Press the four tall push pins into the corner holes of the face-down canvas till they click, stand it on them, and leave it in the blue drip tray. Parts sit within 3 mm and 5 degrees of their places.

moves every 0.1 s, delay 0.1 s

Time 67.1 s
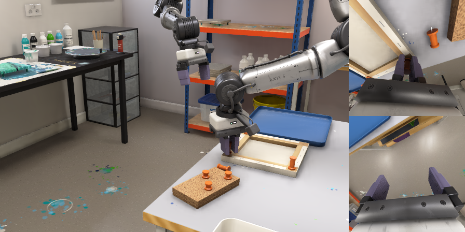C520 R524579552519597482431500428094e498523640 L544609477507600506404509472015e615530472

L501515501
L501517502
L501515501
hold
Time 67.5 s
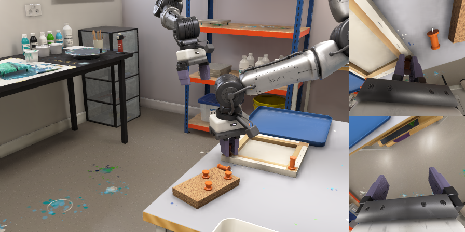C520 R524579552519597482431500428094e498523640 L543610477507600506404508472015e614530472

hold
L501508501
L501502501500500500511
L501500501
hold
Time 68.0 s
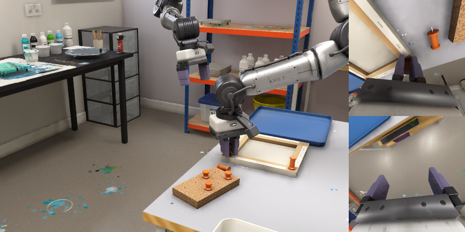C520 R523579552519597482431500428094e498523640 L543610477507600506404508472015e615530472

hold
hold
hold
L500499500
